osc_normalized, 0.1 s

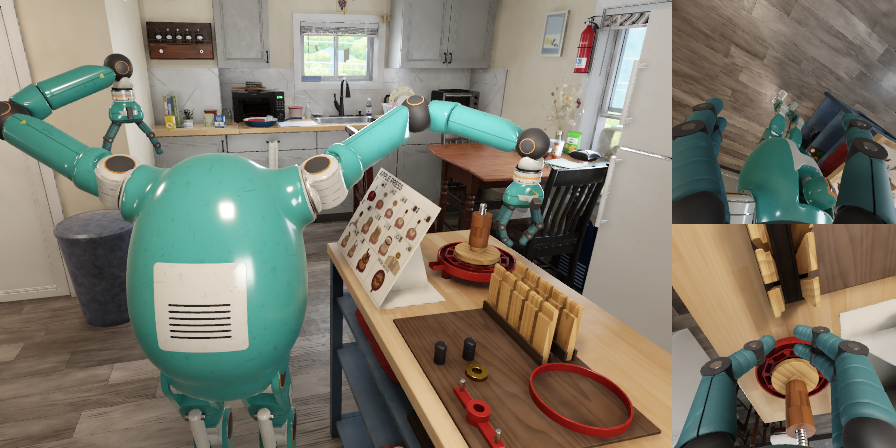R 27 -706 189, 0 0 -100, 0 100 0, 20, tips 0 -18 145, 12 19 146, -12 18 146. L 323 323 338, 0 -1 -100, 64 -77 0, 126, tips 0 75 145, 12 -74 147, -12 -74 147. Base. Camera -942 -246 605, 93 -2 -36, -2 -100 1

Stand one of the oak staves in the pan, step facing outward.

[-0.045, -0.015, -0.042, -0.004, -0.004, 0.078, 0.62, 0.000, 0.000, 0.000, 0.000, 0.000, 0.000, 0.000, 0.000, 0.000, 0.000, 0.000, 0.000, 0.000, 0.000, 0.000, -1.00, 0.000, 0.000, 0.000, 0.000, 0.000, 0.000, 0.000, 0.000, 0.000, 0.000, 0.000, 0.000]
